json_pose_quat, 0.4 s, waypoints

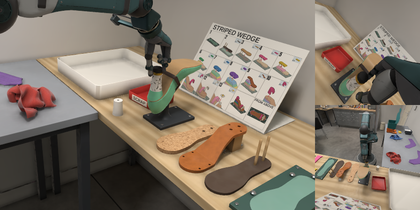R 746 -83 996, 1 0 -100, 99 -14 1, 24, tips 16 22 125, 13 77 126, 6 44 74. Camera -37 -565 1326, 77 46 -44, 54 -84 8
{"arm": {"position": [0.746, -0.083, 0.996], "rotation": [0.000, 0.756, 0.654, 0.003], "gripper": 0.024, "thumb": [0.016, 0.022, 0.125], "index": [0.013, 0.077, 0.126], "middle": [0.006, 0.044, 0.074]}}

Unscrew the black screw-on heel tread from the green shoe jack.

{"arm": {"position": [0.759, -0.051, 0.996], "rotation": [-0.002, 0.740, 0.672, 0.001], "gripper": 0.018, "thumb": [0.015, 0.021, 0.124], "index": [0.017, 0.066, 0.125]}}
